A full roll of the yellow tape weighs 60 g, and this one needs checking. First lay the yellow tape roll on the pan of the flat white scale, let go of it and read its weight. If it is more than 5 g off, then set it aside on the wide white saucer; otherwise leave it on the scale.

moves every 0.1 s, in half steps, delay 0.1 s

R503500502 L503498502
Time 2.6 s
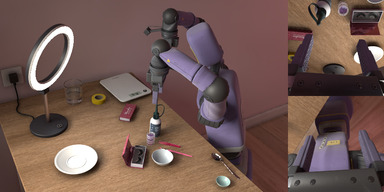C533 R527665581500600500526500596068e563641618 L514666504500600500474500403068e559640477

R504494500e486506503 L504494500
R504482500e474506505 L504482500e490488497
R504468500e476492502 L504466500e489476496
R504456500501500503500e489474496 L504454500499500502500e491464499
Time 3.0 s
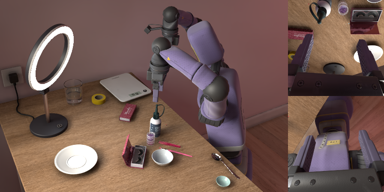C533 R527662581500600500526500596068e560642618 L514664504500600500474500403068e558639477

R504446500e502458489 L504446500e492458505
R503450502e503458490 L503452502e492458505
R503458502e502460492 L502458501e493458503
R502462501e501462494 L502460501e496460502
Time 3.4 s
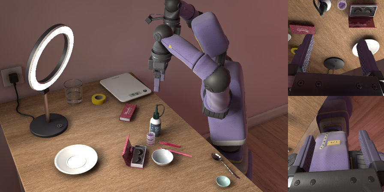C533 R528651581499600500526500596068e561634617 L514653504500600500474500403068e558630477

R502462501e501462494 L502460501e496460502
R502460501e501462494 L502460501e493460503
R502460501e500462493 L501460503e493460503
R501466503498500499500e498466496 L501464503e493460503
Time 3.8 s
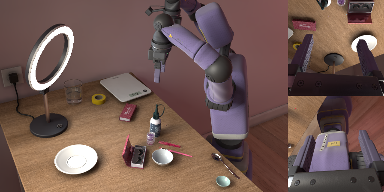C533 R527642581499600500526500596068e562622615 L514643504500600500474500403068e558619477

R501476503e496470502 L501476503e494466499
R501490503500500500500
hold
hold
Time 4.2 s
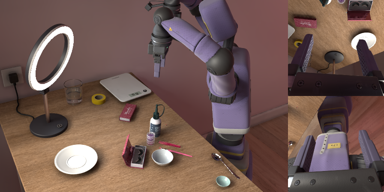C533 R527639581500600500526500596068e562618616 L514640504500600500474500403068e557615476

R504498500500500500500 L503496502500500500500
hold
R503498502
L502500501500504500500
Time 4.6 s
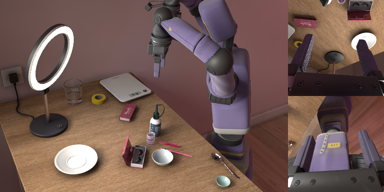C533 R527639581500600500526500596068e562619616 L514640504500600500474500404068e557615476

L496508502499514502500
L489516503496528502500
L485524502495544504500
L479532504494558506500
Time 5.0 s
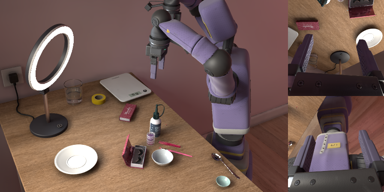C533 R527639581500600500526500596068e562619616 L512643505499600498459498409068e556615476

L475540506494570506500
L473546510491582507500
L470550512489594510500
L469552514490602513500e465536484
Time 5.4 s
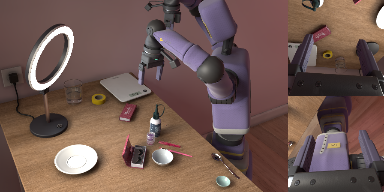C533 R527639581500600500526500596068e562618616 L505653506492600495416491447068e551620473

L469550517488608516500e466542482
L471548518484612519500e472542484
L473546521482614522500e477544484
L477540523481612524500e480544483
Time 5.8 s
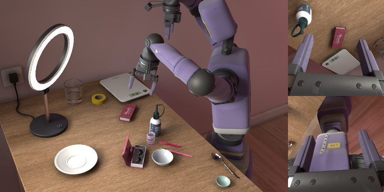C533 R527639581500600500526500596068e562618616 L498664509476597498407478528068e545629469

L480534523479608527500e487542483
L484528523477604531500e491542483
L487520522474596531500e493540484
L490514520474584531500e497536486
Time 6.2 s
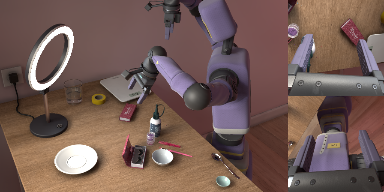C533 R527639581500600500526500596068e562618616 L493672514459591508463475590068e542639464

L494510518476574532500e502528489
L496504514478562529500e502528489
L498502511481548524500
L499500509484536519500
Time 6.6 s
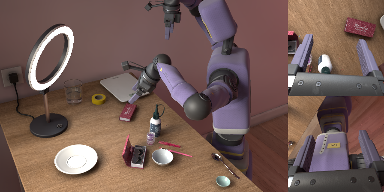C533 R527639581500600500526500596068e562618616 L491674518446582518518491598068e543646461

L501498505489524514500
L502498504495512509500
hold
hold
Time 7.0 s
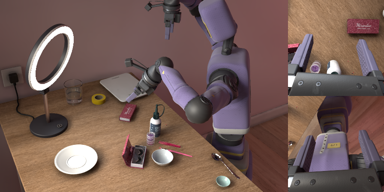C533 R527639581500600500526500596068e562618616 L490674519442579521534500594068e544648460

hold
hold
L504498500
L506496501
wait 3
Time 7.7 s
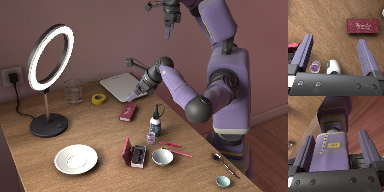C533 R527639581500600500526500596068e562618616 L491674519442579521534500594068e544648460

hold
L503498499
L502498497500498500500
L501496494503496499500
L499494490504496500500
L498494487504494500500e508498495
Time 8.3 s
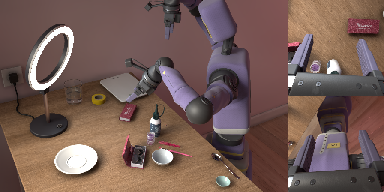C533 R527639581500600500526500596068e562618616 L490674517442579521532498595068e544648460

L498494485505492499500e511496493
L499494483507492500500e514498492
L497494482510490499500e512506491
L498494480513490498500e514506492
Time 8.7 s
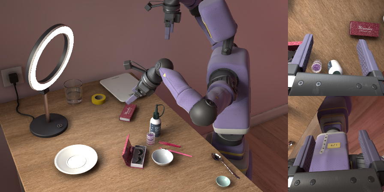C533 R527639581500600500526500596068e562618616 L489673513441577522525492596068e548649457

L498496480514490499500e513508494
L499494483517490499500e514510492
L498496487518490497500e511510493
L496498491520492498500e510514494
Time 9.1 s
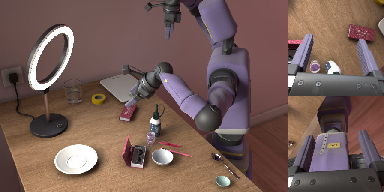C533 R527639581500600500526500596068e562618616 L488672509440575528518479596068e551653455

L496498495523494497500e507516497
L496496502524496498500
L497496510524498498500
L497496517525500496500
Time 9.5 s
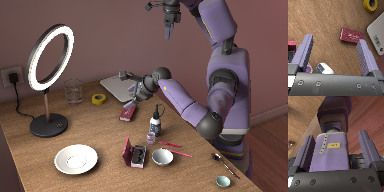C533 R527639581500600500526500596068e562618616 L486672509440571538514463592068e552657454

Re498502499 L497496524525504496500e491516504
L497494533524506498500e483522506
L498488543524510498500e476522509
L500488547520512498500e472520511
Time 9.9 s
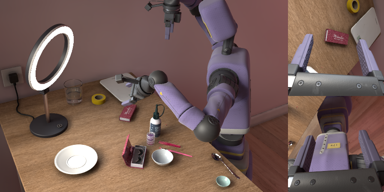C533 R527639581500600500526500596068e562618616 L485670516444563554517444581068e549662455

L499486548517512499500e467514516
L500482551516512500500e465506519
L502478555513514501500e465500519
L503478553509514501500e464494521
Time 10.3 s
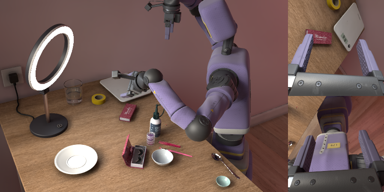C533 R527639581500600500526500596068e562618616 L484667528450555567524435572068e543663459

L505478550505512503500e466488522
L506478545504512505500e473482519
L506476541502510504500e475476518
L506478536500508504500e478474517
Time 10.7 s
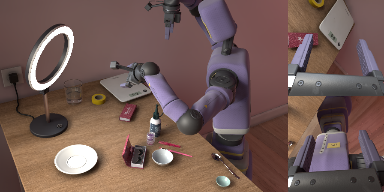C533 R527639581500600500526500596068e562618616 L484663537455553572531433568068e538660462

Re497500498 L506480534498508503500e480474518
Re498502496 L504482528497506505500e484472516
L504482521497504505500e489474514
L504484516495502504500e493472512
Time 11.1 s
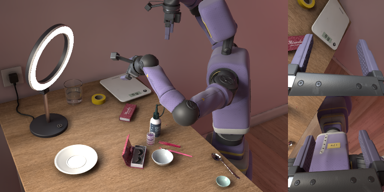C533 R527639581500600500526500596068e562618616 L484659543457552573537436567068e535654465

L502486513495502504500e492474514
L501488510495500504500e493480512
L500490507495500504500e497478510
L501490505e499482506
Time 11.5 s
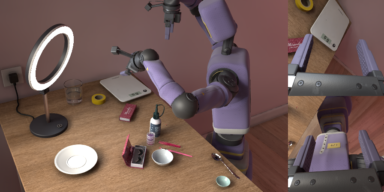C533 R527639581500600500526500596068e563618616 L484656546456554572539439569068e534649467

L502492504499500502500e497492505
L503496502e497494505
L502498501499500502500
hold
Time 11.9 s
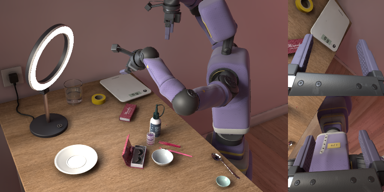C533 R527639581500600500526500596068e563618616 L484655546455554571540441570068e534646467

L503498502
hold
hold
L499508506
L491518511497498501500
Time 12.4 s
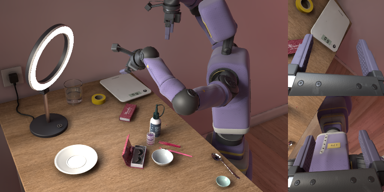C533 R527639581500600500526500596068e563618616 L484655546455554571540441570068e534646467

L482532519490498501500
L475544527484498504500
L469552528475496506500
L469550528471496506500
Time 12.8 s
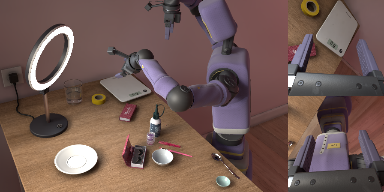C533 R527639581500600500526500596068e563618616 L478664551453560565540448576068e530646472

L471548525468494507500
L473544521467494508500
L473544521467494508500e472488563
L473544521468494507500e475488566
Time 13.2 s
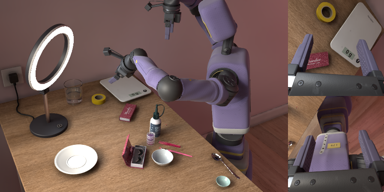C533 R527639581500600500526500596068e563618616 L470676557447572545538473588068e522642486

L472546523468496507500
L469552526468496507500
L462560533473496507500
L459564538481496505500
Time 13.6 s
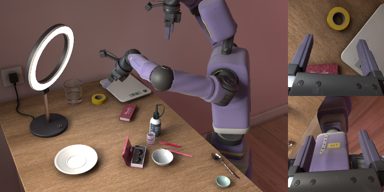C533 R527639581500600500526500596068e563618616 L463686562444578528536493593068e518642497

L462560536491498504500
L470550531
L481536521
L490522513
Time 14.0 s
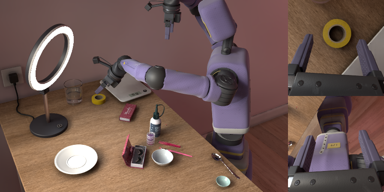C533 R527639581500600500526500596068e563618616 L454700570442579522535500594068e514652514

L497510505500500500500
hold
hold
hold
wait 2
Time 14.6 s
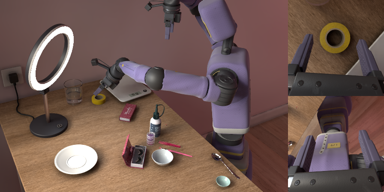C533 R527639581500600500526500596068e563618616 L453701571442579522535500594068e514653515

L502498497
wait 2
L505498499
hold
L503502499
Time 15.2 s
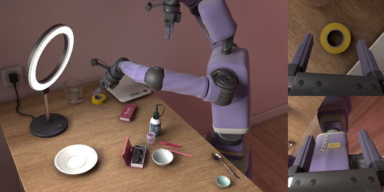C533 R527639581500600500526500596068e563618616 L453701570442579522535500594068e514653515

L503510502
L502522504
L499534502
L498538499
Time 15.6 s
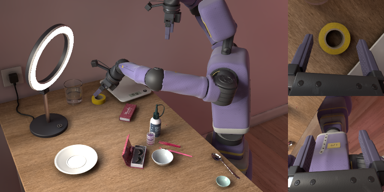C533 R527639581500600500526500596068e563618616 L453705571442579522535500594068e514656517

L500534500
L500526500
L501518498
L504510498
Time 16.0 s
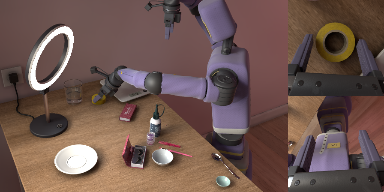C533 R527639581500600500526500596068e563618616 L452712571442579522535500593068e514660519

hold
hold
L505498499502500501494
hold
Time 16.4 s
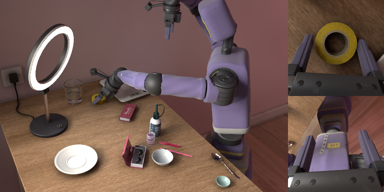C533 R527639581500600500526500596068e563618616 L452713572442579522535500594067e514661519

hold
L504498498499500502494
hold
L504498498500500500494
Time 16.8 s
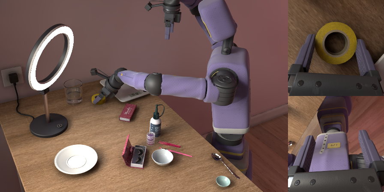C533 R527639581500600500526500596068e563618616 L452713571442578522535500593061e514660519

L504496498
L504488498
L505478499
L505466499e500480507
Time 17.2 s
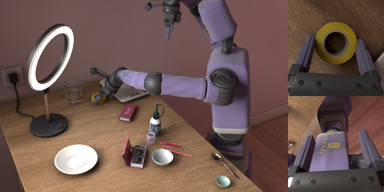C533 R527639581500600500526500596068e563618616 L452712571442578522535500593061e514660518

L505458499e502476504
L505462499
L504474498
L504486498
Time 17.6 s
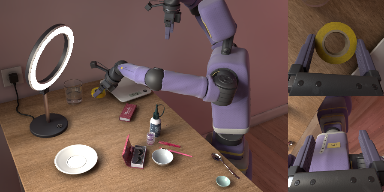C533 R527639581500600500526500596068e563618616 L452704572442578522536500593061e514655518

hold
hold
L512494507
L522490518500502500500
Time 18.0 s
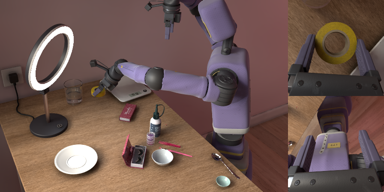C533 R527639581500600500526500596068e563618616 L452703572442578522535500593061e514654518

L534486532500504500500
L549484547500506500500
L562486560500508500500
L569490569500510500500
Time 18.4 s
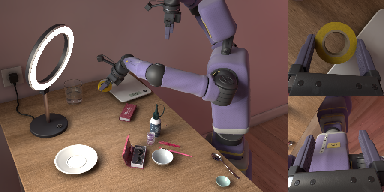C533 R527639581500600500526500596068e563618616 L460700581443578524539500592061e515652520

L571494572500514500500
L568502570500516500500e514502550
L556516559501514498500e514510543
L541528541501512498500e509520536
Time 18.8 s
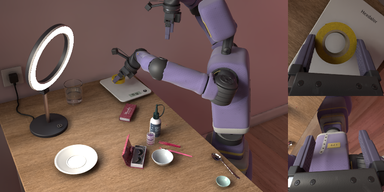C533 R527639581500600500526500596068e563618616 L474700597445578529548500588061e517650529

L523532520500508500500
L511528504
L505522499
L504514498
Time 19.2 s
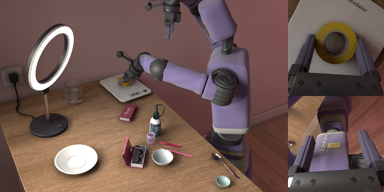C533 R527639581500600500526500596068e563618616 L478707602447579532552500585061e519654534

L502508497
hold
hold
L502500497500500500510
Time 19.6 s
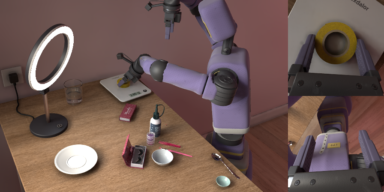C533 R527639581500600500526500596068e563618616 L478709602447579532552500585061e519655534

hold
hold
hold
L505492496
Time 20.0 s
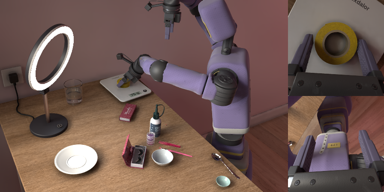C533 R527639581500600500526500596068e563618616 L478709602447579532552500585068e519655534

L505486496
L506478494
L509468493
L509460493
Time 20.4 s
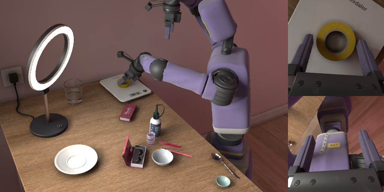C533 R527639581500600500526500596068e563618616 L479704601447579532552500585068e519652533

L510458492
L509464493
L508474495
L505486496
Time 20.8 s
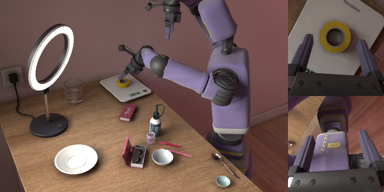C533 R527639581500600500526500596068e563618616 L480697600447579532552500585068e519648531

L502494497
hold
hold
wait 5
L501508498
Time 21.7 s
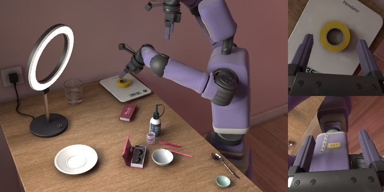C533 R527639581500600500526500596068e563618616 L480696600447579532552500585068e519648531

L500516500
L497528501
L495538501
L496538502
